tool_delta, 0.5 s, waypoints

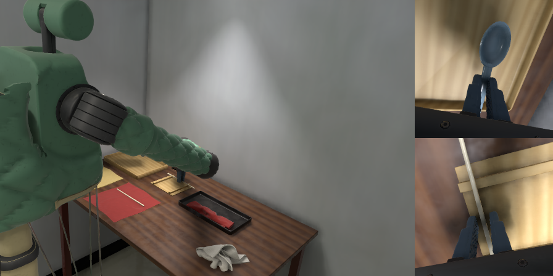R -64 931 1776, 0 100 0, -68 0 -73, 18. L -300 867 1940, 15 98 15, 65 -21 73, 9. Base. Camera 957, 3 35 94, 100 -9 0

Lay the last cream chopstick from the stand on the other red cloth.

R500500501500500500497 L500500500500500500498 B500500500
